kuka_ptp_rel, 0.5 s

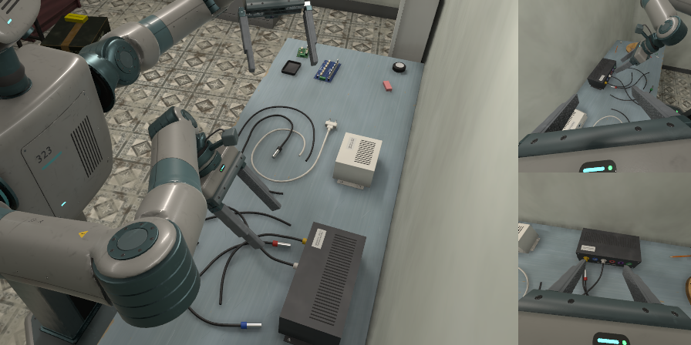R joints 107 6 -97 129 -116 99 122, 523 47 959, 68 0 -73, 0 -100 0, 90. L joints 26 82 14 122 -57 77 -16, 453 351 1130, 41 -68 -60, -85 -52 0, 128. Torso joints 590. Base. Camera 701 -464 1684, -24 64 -73, 94 35 0

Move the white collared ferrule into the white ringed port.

END
